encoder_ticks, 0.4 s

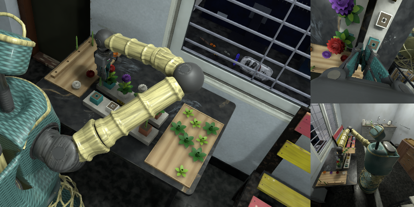R joints 123 33 64 121 111 71 -9, 584 -31 191, 0 1 -100, -100 5 0, 7. Torso joints 533. Base. Camera -382 -664 1428, 60 20 -77, 48 -86 15
3446,2422,2780,3429,3309,2852,1951,7,533,0,0,2048

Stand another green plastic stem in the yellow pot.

3487,2551,2743,3505,3292,2883,1901,0,533,0,0,2048
